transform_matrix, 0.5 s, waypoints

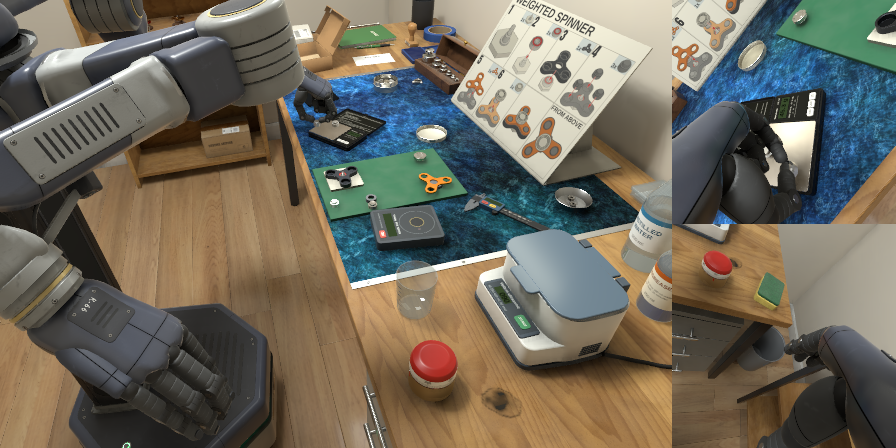R 266 -470 187, 0 0 -100, 94 -34 0, 96, tips 15 -12 123, 21 106 124, 4 106 125, -13 107 122, -28 104 102. L 446 314 36, 0 0 -100, -98 19 0, 1, tips 18 -34 106, 19 -57 108, 7 -43 68, -9 -40 60, -21 -39 55. Base. Camera 429 -732 594, 3 76 -65, 100 -9 -5
right matrix: 0.342 0.940 -0.003 0.266 0.940 -0.342 0.002 -0.470 0.001 -0.003 -1.000 0.187; gripper: 0.096; thumb: 0.015 -0.012 0.123; index: 0.021 0.106 0.124; middle: 0.004 0.106 0.125; ring: -0.013 0.107 0.122; little: -0.028 0.104 0.102
left matrix: -0.194 -0.981 -0.003 0.446 -0.981 0.194 0.000 0.314 0.001 0.003 -1.000 0.036; gripper: 0.001; thumb: 0.018 -0.034 0.106; index: 0.019 -0.057 0.108; middle: 0.007 -0.043 0.068; ring: -0.009 -0.040 0.060; little: -0.021 -0.039 0.055
base: 0.000 0.000 0.000

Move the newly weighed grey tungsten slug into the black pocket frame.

right matrix: 0.342 0.940 -0.002 0.266 0.940 -0.342 0.003 -0.471 0.002 -0.003 -1.000 0.187
left matrix: -0.433 -0.900 -0.050 0.471 -0.899 0.435 -0.053 0.241 0.069 0.022 -0.997 0.046; thumb: 0.017 -0.038 0.105; index: 0.020 -0.054 0.106; middle: 0.007 -0.044 0.064; ring: -0.009 -0.040 0.059; little: -0.021 -0.040 0.053
